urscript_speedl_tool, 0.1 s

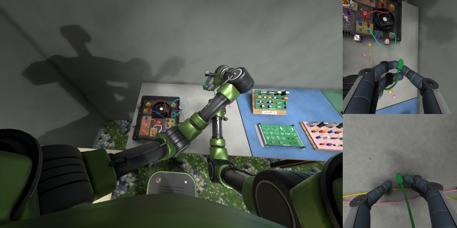R 309 780 430, -3 100 -3, -86 -4 -51, 32, tips 0 -25 145, 12 16 146, -12 31 147. L 198 486 489, -29 87 39, 13 -37 92, 0, tips 0 9 146, 12 -11 145, -12 1 139. Base. Camera 802, 0 85 52, 100 0 0

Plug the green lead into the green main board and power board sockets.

speedl(in_tool([0.000, 0.000, 0.000, 0.00, 0.00, 0.00]), a=5) # right
rq_move(191) # right
set_thumb([0.000, 0.000, 0.000]) # right
set_index([0.000, 0.000, 0.000]) # right
set_middle([0.000, 0.000, 0.000]) # right
speedl(in_tool([0.000, 0.000, 0.000, 0.00, 0.00, 0.00]), a=5) # left
rq_move(255) # left
set_thumb([0.000, 0.000, 0.000]) # left
set_index([0.000, 0.000, 0.000]) # left
set_middle([0.000, 0.000, 0.000]) # left
set_base([0.000, 0.000, 0.00])
